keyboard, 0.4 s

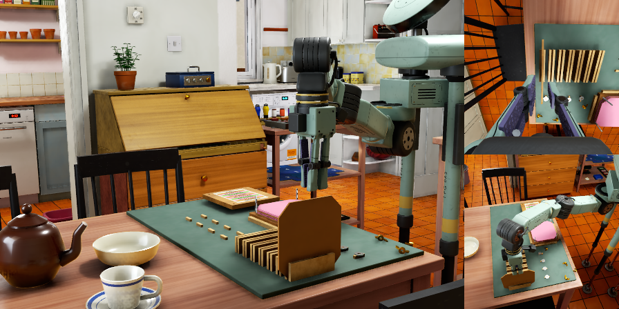R 155 237 1098, 0 100 0, -52 0 85, 22. Base. Camera 1199, 0 16 99, 100 2 0

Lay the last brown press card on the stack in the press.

> d1
